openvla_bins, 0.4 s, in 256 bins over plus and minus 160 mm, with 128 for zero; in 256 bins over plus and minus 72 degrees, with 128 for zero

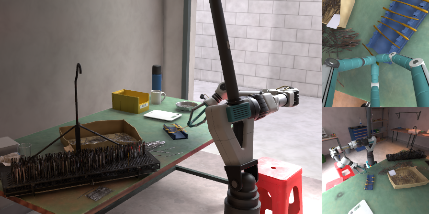R 166 102 2481, -72 70 -2, 63 66 40, 0, tips 0 -4 199, 7 2 200, -8 3 200. Base. Camera 843, 1 -96 -27

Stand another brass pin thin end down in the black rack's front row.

117 102 72 159 110 115 0 128 128 128 128 128 128 128 128 128 128 128 128
